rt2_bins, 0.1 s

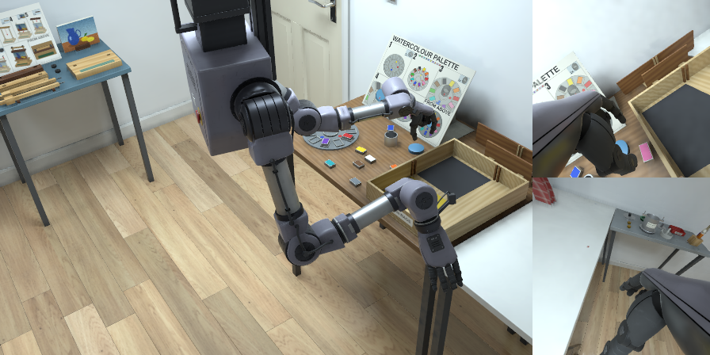R 439 -401 129, 25 23 -94, -2 -97 -24, 96, tips 15 -12 123, 26 105 124, 5 106 125, -16 106 122, -40 102 103. L 673 173 125, 4 -6 -100, -96 -27 -2, 34, tips 15 -13 124, 23 -80 126, 5 -43 74, -11 -40 66, -27 -37 59. Base. Camera -222 -1359 1307, 17 77 -61, 96 -28 -8

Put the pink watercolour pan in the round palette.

0 128 128 128 128 128 128 0 128 128 128 128 128 128 128 128 128 128 128 128 128 128 128 129 129 112 119 127 128 165 128 128 128 128 128 128 128 128 128 128 128 128 128 128 128 128 128 128
